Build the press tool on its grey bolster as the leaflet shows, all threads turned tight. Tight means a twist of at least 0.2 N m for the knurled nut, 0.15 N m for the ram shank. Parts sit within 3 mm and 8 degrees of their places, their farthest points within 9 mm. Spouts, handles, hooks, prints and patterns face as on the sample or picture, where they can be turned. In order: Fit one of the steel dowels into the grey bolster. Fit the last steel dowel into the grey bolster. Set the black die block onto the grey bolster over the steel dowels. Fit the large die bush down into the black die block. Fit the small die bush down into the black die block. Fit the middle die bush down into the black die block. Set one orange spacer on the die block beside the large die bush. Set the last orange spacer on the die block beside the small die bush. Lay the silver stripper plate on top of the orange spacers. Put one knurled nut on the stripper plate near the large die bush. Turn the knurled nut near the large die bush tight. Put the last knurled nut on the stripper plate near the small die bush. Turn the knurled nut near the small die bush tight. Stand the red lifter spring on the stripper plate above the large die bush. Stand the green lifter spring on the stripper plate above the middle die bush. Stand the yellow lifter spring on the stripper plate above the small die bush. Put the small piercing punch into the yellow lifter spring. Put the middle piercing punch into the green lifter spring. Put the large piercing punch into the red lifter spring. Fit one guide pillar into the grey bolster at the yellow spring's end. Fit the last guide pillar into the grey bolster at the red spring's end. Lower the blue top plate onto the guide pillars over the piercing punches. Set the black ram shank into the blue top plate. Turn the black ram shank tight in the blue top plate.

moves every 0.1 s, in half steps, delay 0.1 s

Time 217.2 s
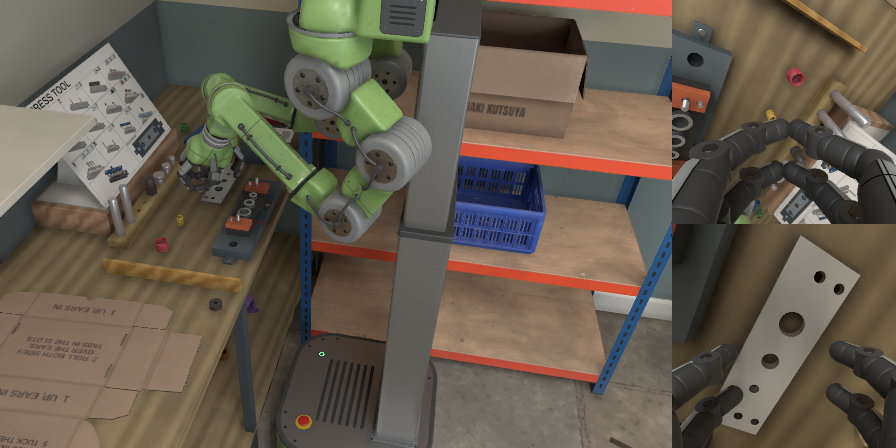C539 R424739602494600502402494479068t519458647i518542647m482541647r482458647e503681584 L426696527459588524410466472000t518510646i518497646m482494646r482507646e511676477

R508496503496562491500
R507500501496556491500
R505514502497538495500
R503526501499518498500
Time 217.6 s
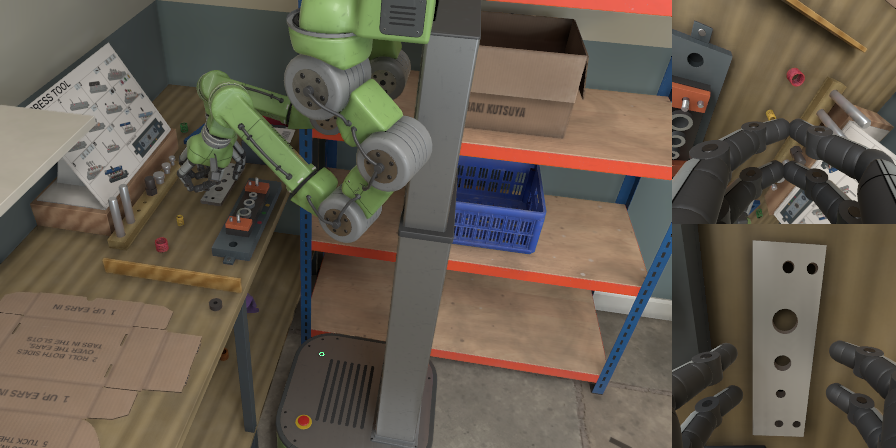C539 R425740603500600500402500517068t519458647i518542647m482541647r482458647e500680585 L426696527459588524410466472000t518510646i518497646m482494646r482507646e511676477

R502520499
hold
hold
hold
hold
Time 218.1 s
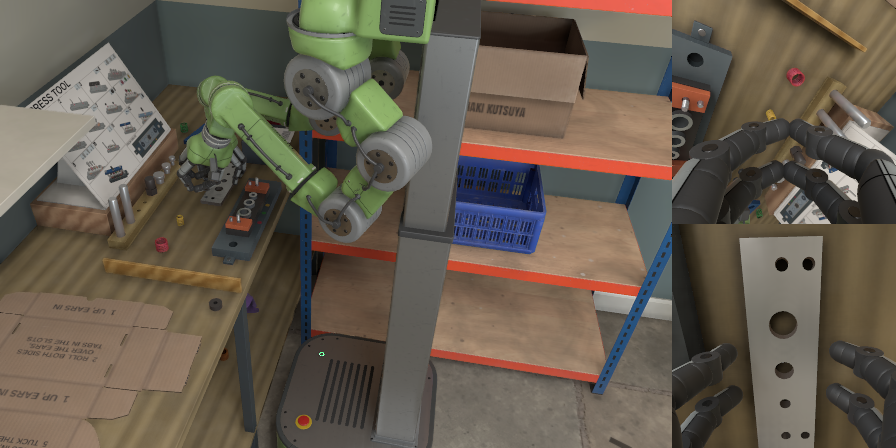C539 R425742603500600500402500520068t519458647i518542647m482541647r482458647e500681585 L426696527459588524410466472000t518510646i518497646m482494646r482507646e511676477

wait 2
R503510501
R503520501
R500522500
R500518500
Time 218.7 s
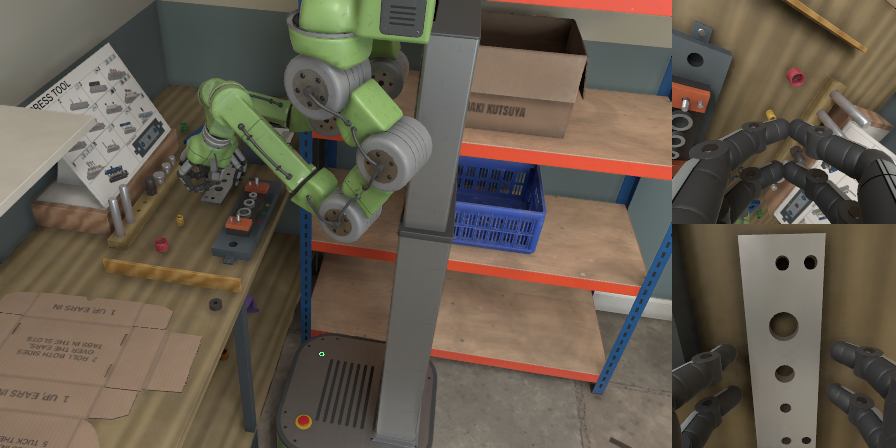C539 R425745603500600500402500520068t519458647i518542647m482541647r482458647e500681585 L426696527459588524410466472000t518510646i518497646m482494646r482507646e511676477

R502510499
hold
hold
hold
hold
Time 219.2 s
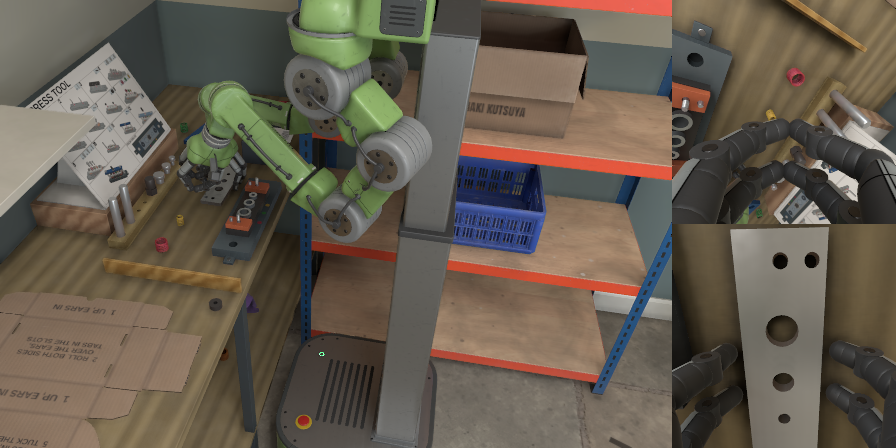C539 R425747603500600500402500520068t519458647i518542647m482541647r482458647e500682585 L426696527459588524410466472000t518510646i518497646m482494646r482507646e511676477

R502502499t500506500i500495500m500494500r500505500
Rt500511500i500489500m500489500r500511500
Rt500508500i500492500m500493500r500508500
Rt500506499i500490499m500491499r500511499
Rt500514497i500481496m500479495r500520496
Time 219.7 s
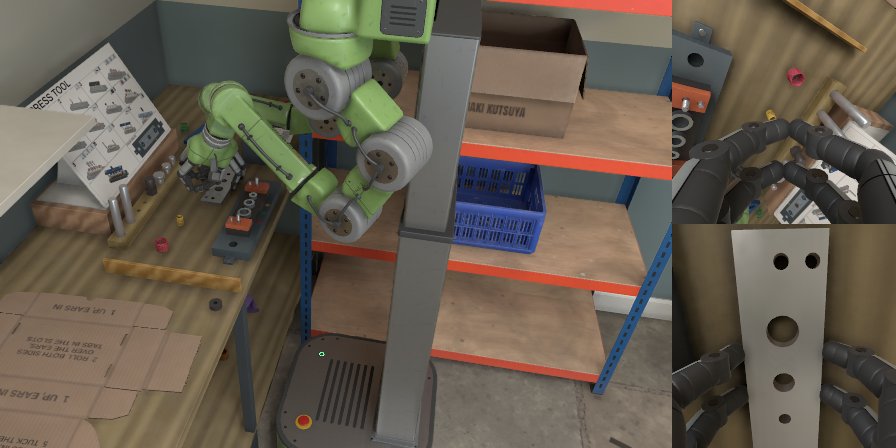C539 R425747603500600500402500520053t519465647i518534647m482534647r482465646e500682585 L426696527459588524410466472000t518510646i518497646m482494646r482507646e511676477

Rt500523493i500469490m500467489r500532490
Rt500523493i500468490m500467489r500532490
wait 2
R502492499
R502482499
R503468496
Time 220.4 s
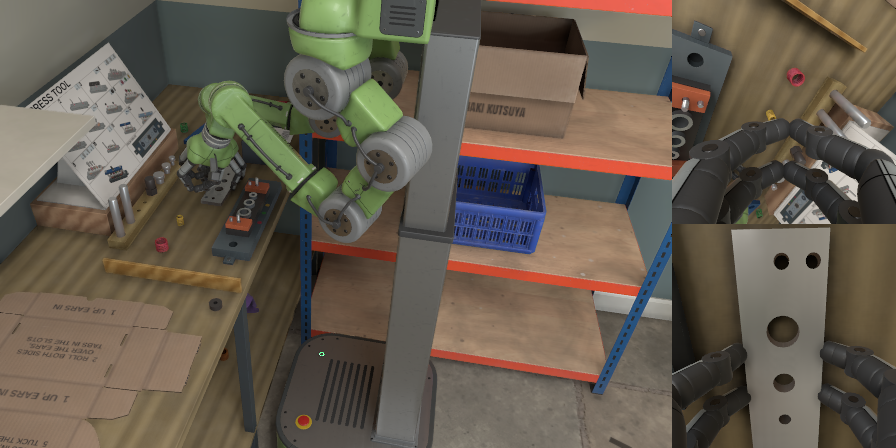C539 R425747603500600500402500520052t519466646i518534646m482534646r482466646e500682585 L426696527459588524410466472000t518510646i518497646m482494646r482507646e511676477

R504452489
R510444471
R519436453
R525440441
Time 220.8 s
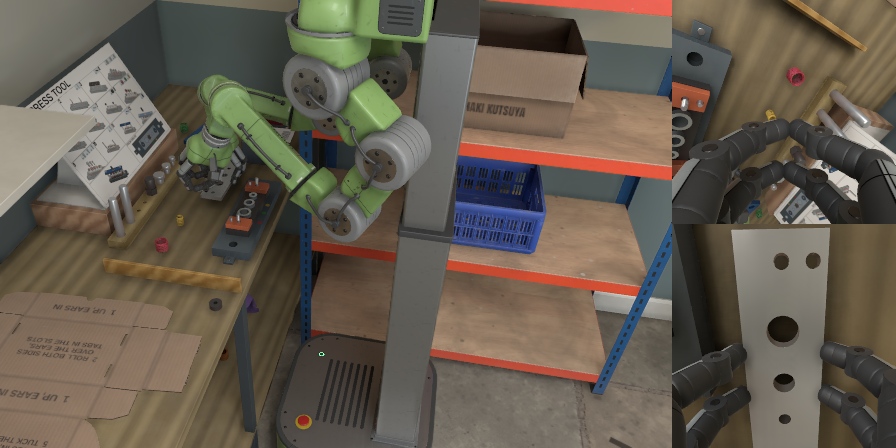C539 R427738597500600500402500520052t519466646i518534646m482534646r482466646e504679584 L426696527459588524410466472000t518510646i518497646m482494646r482507646e511676477

R528448435500498500500
R529454432
R526454431500498500500
R527454433
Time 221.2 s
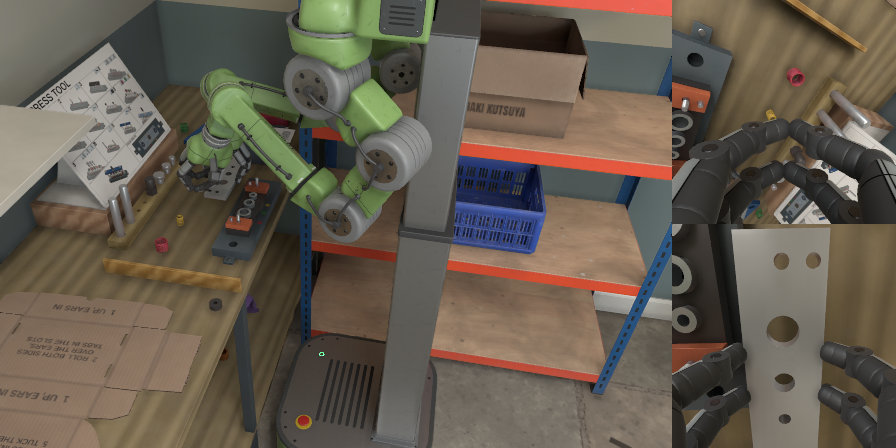C539 R433730585500600501402499519052t519466646i518534646m482534646r482466646e509677582 L426696527459588524410466472000t518510646i518497646m482494646r482507646e511676477

R529454432
R529456432498498501500
R527460433
R522480445499498498500
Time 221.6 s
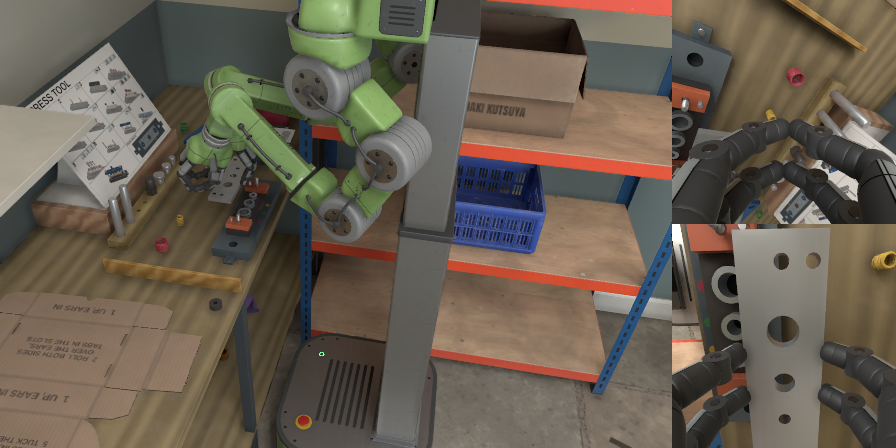C539 R438722571499600500402499518052t519466646i518534646m482534646r482466646e514673581 L426696527459588524410466472000t518510646i518497646m482494646r482507646e511676477

R516502461
R510516480
R505516493
R502506499
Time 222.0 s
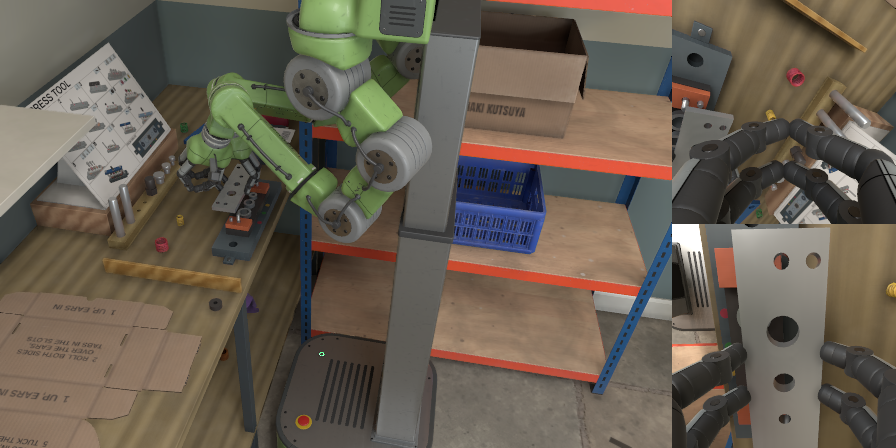C539 R441724564500600500401500517052t519466646i518534646m482534646r482466646e516672581 L426696527459588524410466472000t518510646i518497646m482494646r482507646e511676477

R502498499
Re500514500
hold
hold
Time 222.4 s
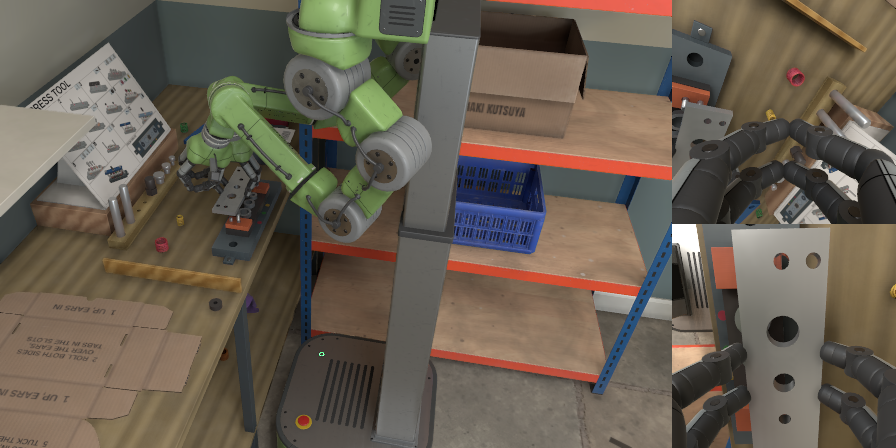C539 R441725564500600500401500517052t519466646i518534646m482534646r482466646e516673581 L426696527459588524410466472000t518510646i518497646m482494646r482507646e511676477

hold
hold
R513492498
R523492497
R531494496
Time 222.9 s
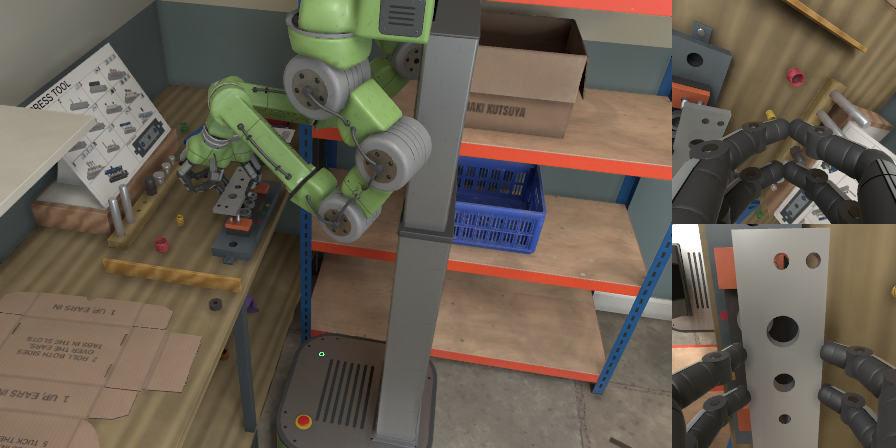C539 R443725564500600500401500517052t519466646i518534646m482534646r482466646e517673582 L426696527459588524410466472000t518510646i518497646m482494646r482507646e511676477

R531494496
R525496497
R516498497
R508500498
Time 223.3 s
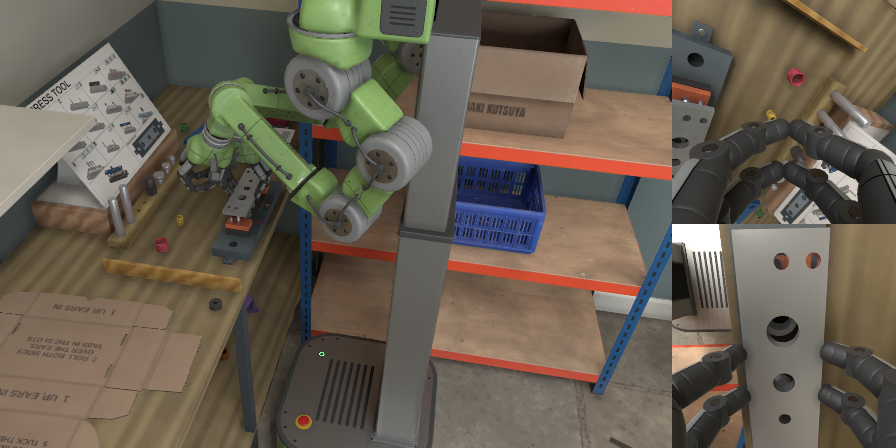C539 R448726563500600500401500517052t519466646i518534646m482534646r482466646e521673583 L426696527459588524410466472000t518510646i518497646m482494646r482507646e511676477

R504502500
R502506499
R502510499
R502512499
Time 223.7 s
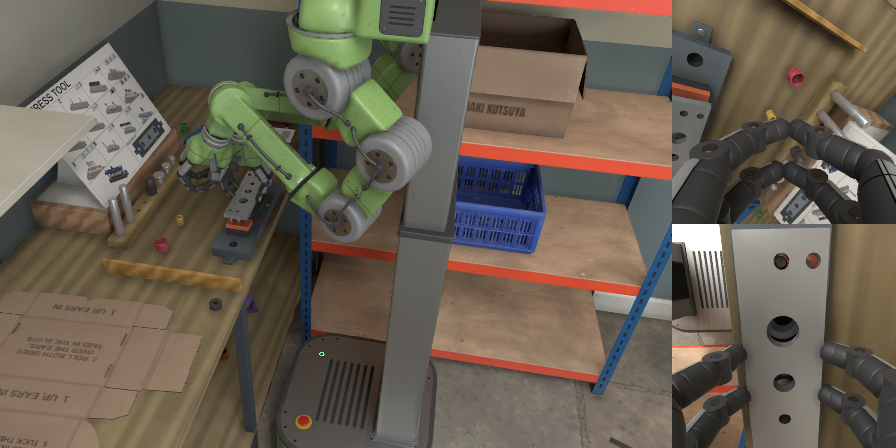C539 R448728563500600500401500517052t519466646i518534646m482534646r482466646e522674583 L426696527459588524410466472000t518510646i518497646m482494646r482507646e511676477

R503512501
R502508499
R502506499
R502502499
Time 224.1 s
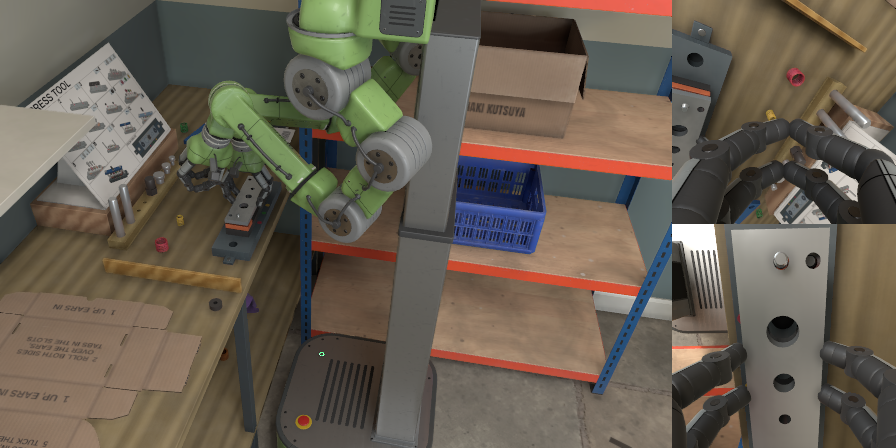C539 R448732563500600500401500517052t519466646i518534646m482534646r482466646e522675583 L426696527459588524410466472000t518510646i518497646m482494646r482507646e511676477

hold
hold
hold
R502498499t500511498i500484497m500483497r500516497
Rt500499500i500499500m500499500r500501500
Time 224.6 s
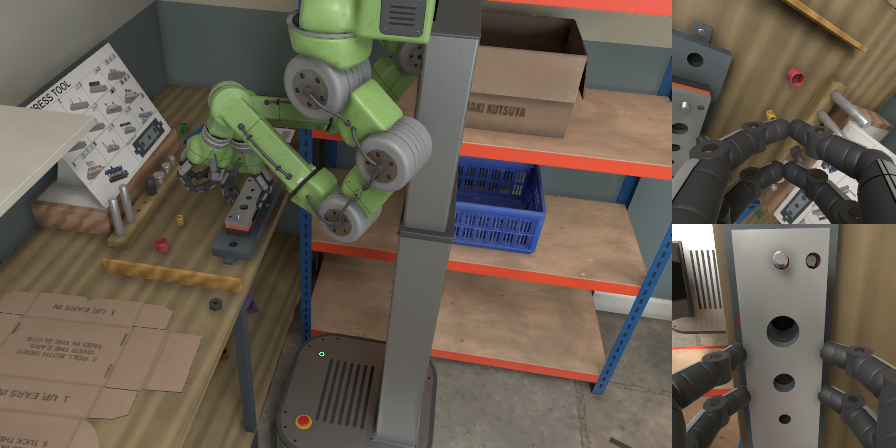C539 R448733563500600500401500517052t519466646i518534646m482534646r482466646e523675583 L426696527459588524410466472000t518510646i518497646m482494646r482507646e511676477

Ri500501500m500501500r500499500
Rt500499500i500502500m500502500r500499500
Rt500499500i500502500m500502500r500499500
R503498501t500498500i500502500m500502500r500498500
R503490501t500496500i500503500m500503500r500496500
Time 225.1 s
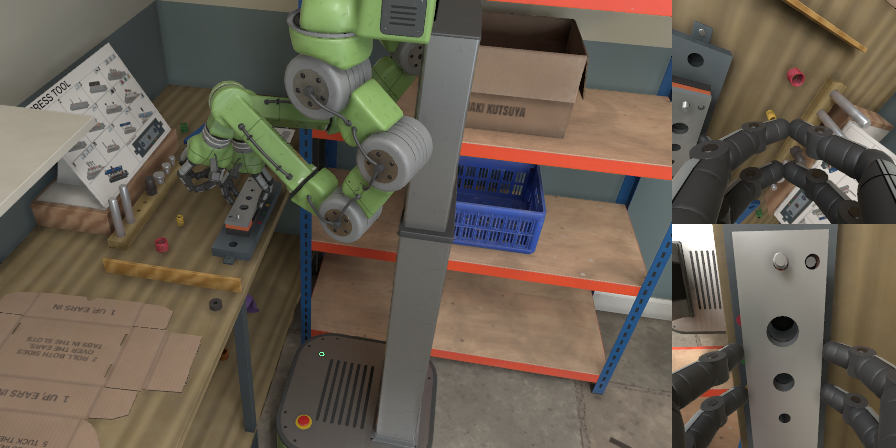C539 R448732563500600500401500517057t519463647i518537647m482536647r482463647e522675583 L426696527459588524410466472000t518510646i518497646m482494646r482507646e511676477

R501482502t500497500m500503500r500497500
R500478500
R502480499
R502488499i500501500
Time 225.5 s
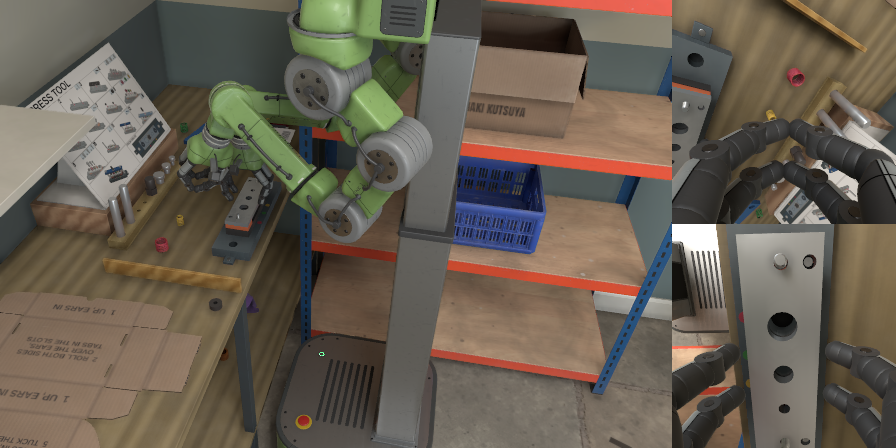C539 R448729563500600500401500517063t519460646i518539647m482539647r482460647e522674583 L426696527459588524410466472000t518510646i518497646m482494646r482507646e511676477

hold
hold
hold
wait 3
R500482496500496500500t500505500i500495500m500495500r500505500e495500498 L491486491499500498500
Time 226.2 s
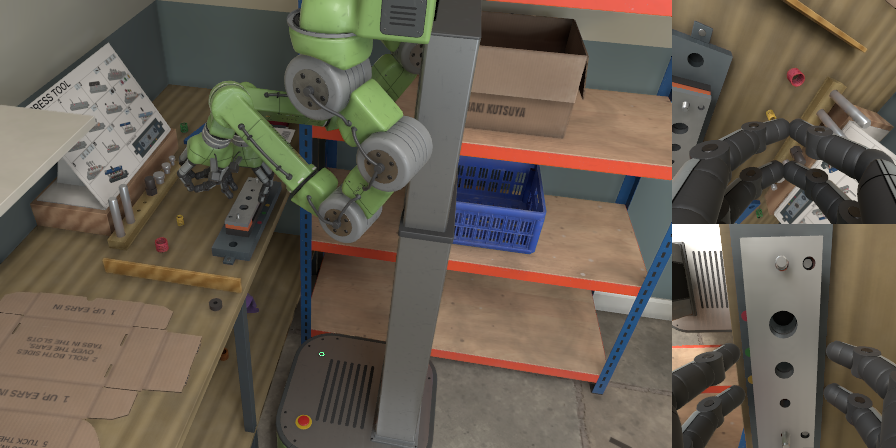C539 R448728563500600500401500517064t519460646i518540646m482540647r482460647e522674583 L426696527459588524410466472000t518510646i518497646m482494646r482507646e511676477

R499468485500490500500e490496498 L478472482497500495500e469494524
R494468461500470500500t500505500i500495500m500495500r500505500e478496495 L460456468496500491500e446490535
R491476436500452500500t500505500i500495500m500495500r500505500 L444448454493500490500
R488490421500440500500t500501500i500499500m500499500r500501500 L433450437491500487500
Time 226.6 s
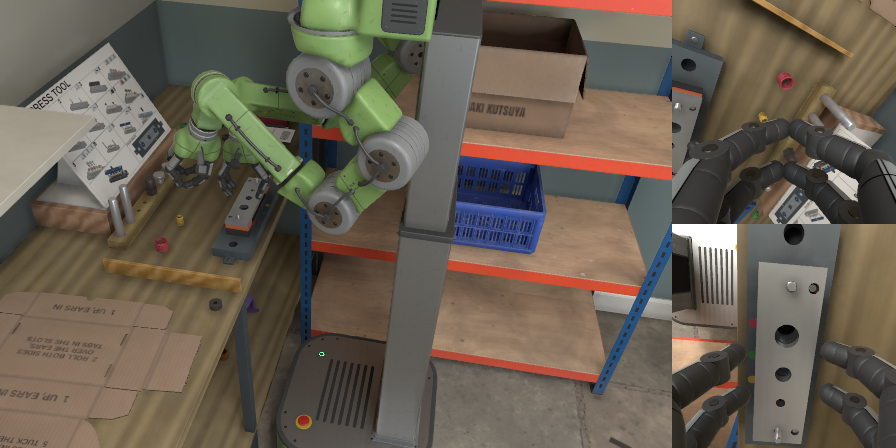C539 R447722555499600500400499496053t519466647i518534647m482534647r482465647e518673582 L418688520464591522409470473000t518510646i518497646m482494646r482507646e501673483

R487504415499434498500t500506499i500491499m500491499r500509499 L433462422490500485500
R487512410499432498500t500502500i500498500m500498500r500502500 L440480409490500485500e432460507
R487512410500432500500t500507499i500490498m500490498r500510498 L450500402491500487500e443476497
R487510410498432501500t500500501i500501500m500501500r500499500 L461512397491500487500e453482490
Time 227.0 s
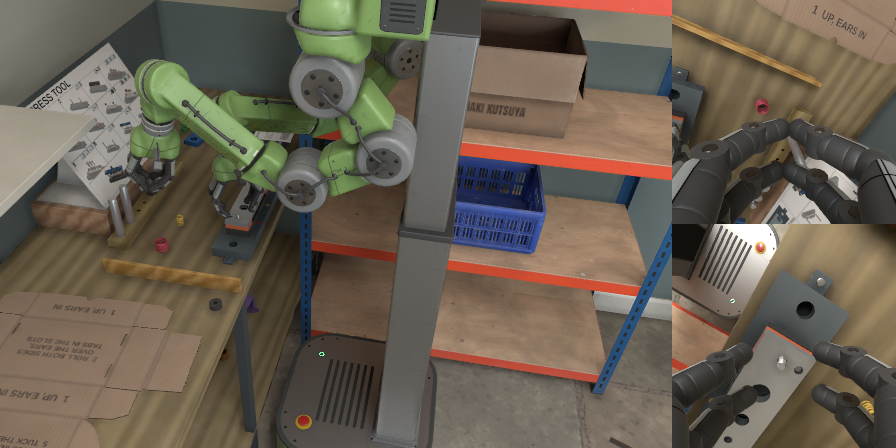C539 R444724537500600501414501449043t519470646i518529646m482529646r482471646e508675576 L405684502475595516406479475000t518510646i518497646m482494646r482507646e486664485

R488510412498432501500e476504478 L470516392489500487500e457488485
R490510411498432501500i500504501m500504501r500496501 L481518389490500489500
R488512412499432498500t500499500 L491518391490500489500
R488512412499432498500e474498470 L500522391490500489500e475492477
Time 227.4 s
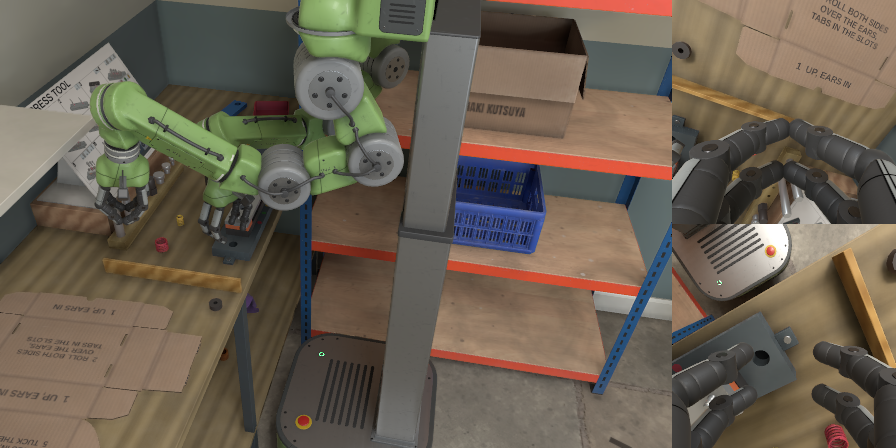C539 R442726520500600501444501417044t519470647i518530646m482530646r482470646e502675569 L400687481483598511404486475000t518510646i518497646m482494646r482507646e480662482

R489512414498432501500 L505528393490500489500
R488510412498432501500 L511538399493500490500
R488508412498432501500 L516548401493500490500
R489512414498432501500 L520556405491500491500
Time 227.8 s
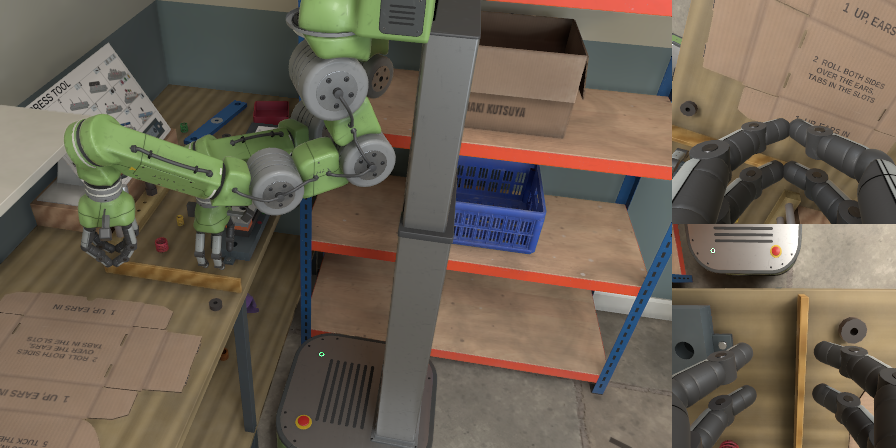C539 R439729501500600501492501400045t519470647i518530646m482530646r482470646e493674557 L401694458491599507403493476000t518510646i518497646m482494646r482507646e475660477

R488514417498434501500 L523560411491500491500
R489528427498444501500 L523562420494500492500
R494542443498454501500 L523558429495500494500
R498546468498472501500 L518546446494500496500
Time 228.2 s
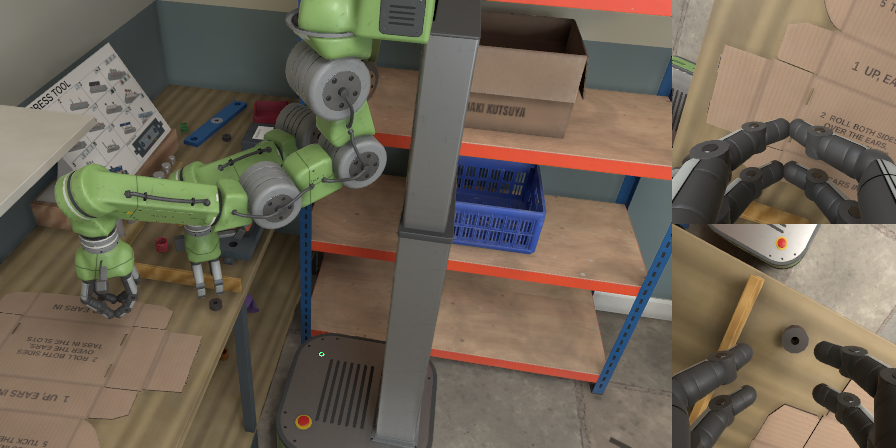C539 R436734483500600501536501407045t519470647i518530646m482530646r482470646e485670544 L406708439498600503403499476000t518510646i518497646m482494646r482507646e474664472

R500538491 L514530464495500498500
R502524504 L508512485
hold
R502500504498500501500
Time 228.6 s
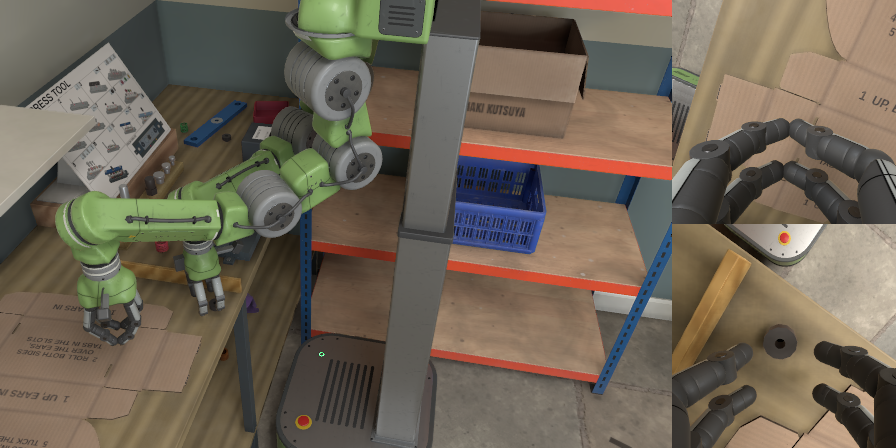C539 R435741480500600501544501410045t519470647i518530646m482530646r482470646e484671540 L408713432499600500403500476000t518510646i518497646m482494646r482507646e474667470

hold
hold
hold
hold
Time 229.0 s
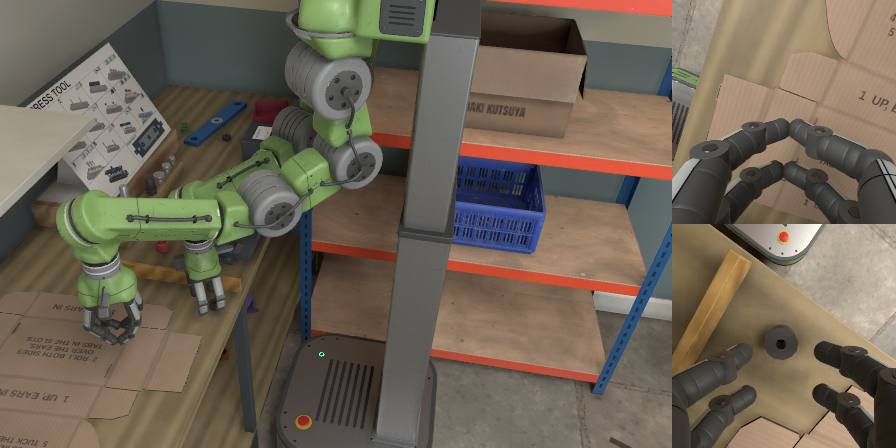C539 R435741481500600500544500410045t519470647i518530646m482530646r482470646e484671541 L408713432499600500403499476000t518510646i518497646m482494646r482507646e474667470

hold
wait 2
R504498503 L504498503
hold
L504498503
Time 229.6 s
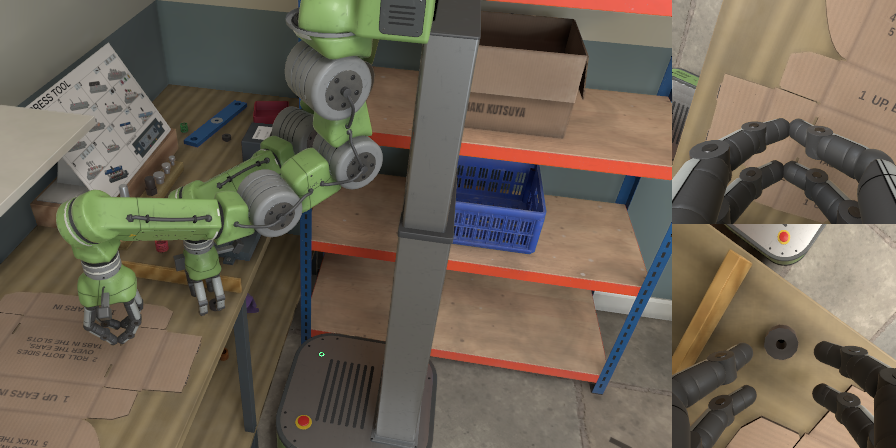C539 R436741481500600500544500410045t519470647i518530646m482530646r482470646e484671541 L408713432499600500403499476000t518510646i518497646m482494646r482507646e474667470

hold
hold
R502510504t500503500i500498500m500497500r500503500
R500520504t500505500i500495500m500495500r500505500
R500524504t500505500
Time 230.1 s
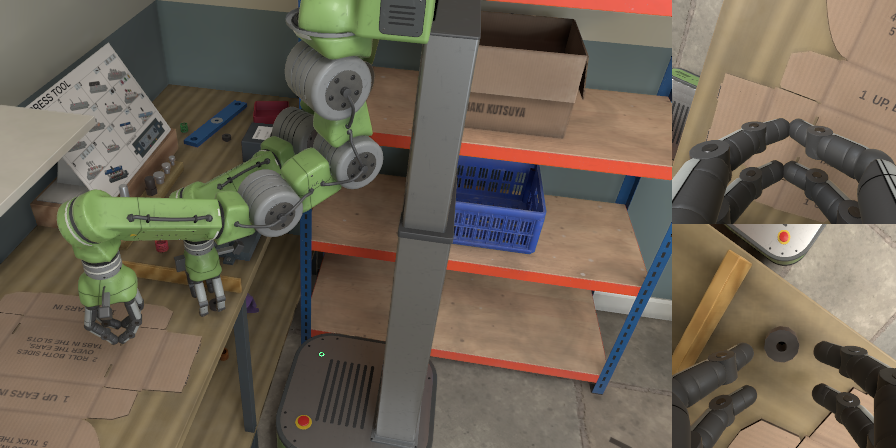C539 R436743481500600500544500410041t519472647i518529646m482528646r482472646e484672541 L408713432499600500403499476000t518510646i518497646m482494646r482507646e474667470

R501520502t500505500i500495500m500495500r500505500
R504514503t500505500i500495500m500495500r500505500
Rt500505500i500495500m500495500r500505500
Rt500505500i500496500m500495500r500505500
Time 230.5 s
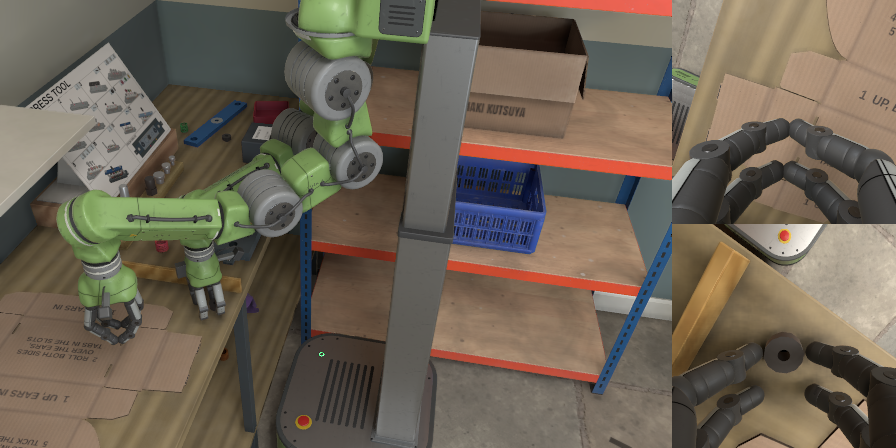C539 R435746481500600500544500410028t519478647i518523646m482522646r482477646e484672541 L408713432499600500403499476000t518510646i518497646m482494646r482507646e474667470

R501498502t500505500i500496500m500495500r500505500
Rt500506500i500495500m500495500r500505500
Rt500500499i500501500m500495500r500505500
Rt500499499m500495500r500505500
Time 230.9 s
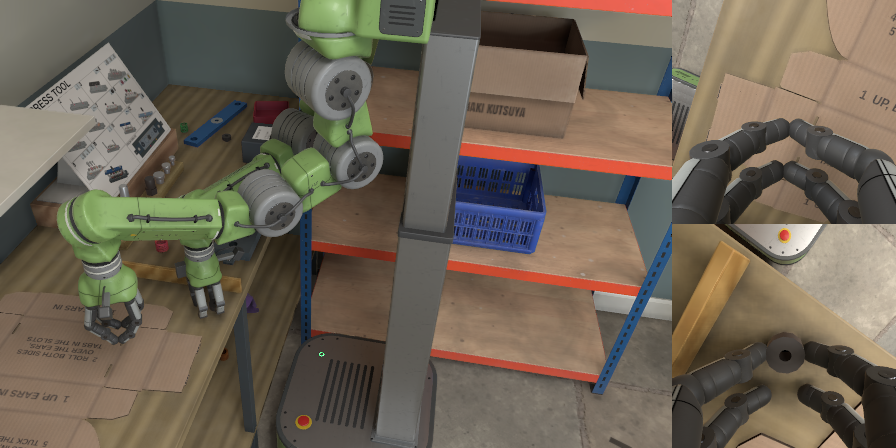C539 R435746481500600500544500410024t519482647i518521647m482517646r482482646e484672541 L408713432499600500403499476000t518510646i518497646m482494646r482507646e474667470

Ri500500499m500495500r500505500
Rm500495500r500505500
Rm500495500r500505500
Rm500495500r500505500
